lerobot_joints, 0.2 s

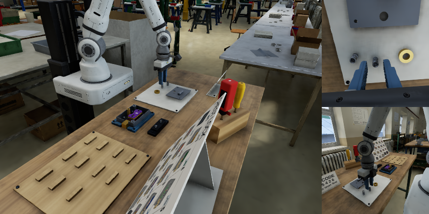R joints -28 17 137 -1 26 29, 372 164 41, 1 0 -100, -1 -100 0, 28. Torso joints 508. Base. Camera 843 -729 490, -40 75 -52, 87 48 2
{"j1.pos": -28.0, "j2.pos": 17.4, "j3.pos": 136.7, "j4.pos": -0.7, "j5.pos": 25.6, "j6.pos": 29.2, "grip.pos": 26, "t1.pos": 508.1, "forward.pos": 0.0, "left.pos": 0.0, "turn_left.pos": 0.0}

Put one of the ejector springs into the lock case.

{"j1.pos": -27.9, "j2.pos": 18.5, "j3.pos": 137.2, "j4.pos": -0.4, "j5.pos": 23.6, "j6.pos": 28.7, "grip.pos": 26, "t1.pos": 508.1, "forward.pos": 0.0, "left.pos": 0.0, "turn_left.pos": 0.0}
